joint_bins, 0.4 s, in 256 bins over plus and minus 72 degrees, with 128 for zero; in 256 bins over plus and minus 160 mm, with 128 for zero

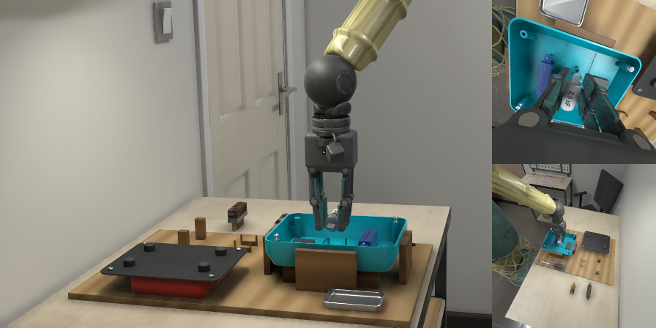R joints 153 -2 33 114 -20 -43 138, 595 55 966, 0 0 -100, 100 -6 0, 25. Torso joints 527. Base. Camera 395 1362 1339, 25 -95 -20, -97 -25 -4

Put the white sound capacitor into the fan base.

126 126 127 129 128 132 128 0 128 128 128 128
